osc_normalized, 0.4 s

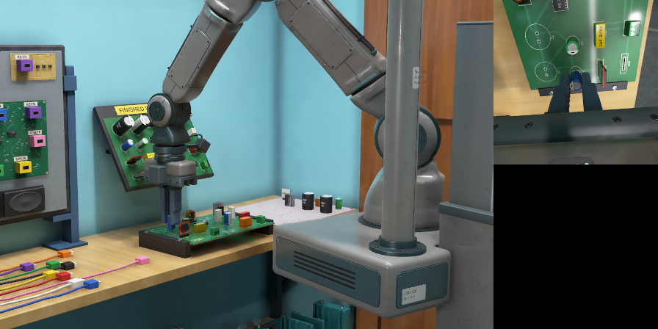R 453 271 53, -1 0 -100, -97 -25 1, 14. Base. Camera -937 1014 407, 82 -55 -15, -56 -83 0

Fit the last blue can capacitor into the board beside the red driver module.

[-0.004, -0.004, -0.021, 0.000, 0.000, 0.000, 1.00, 0.000, 0.000, 0.000]
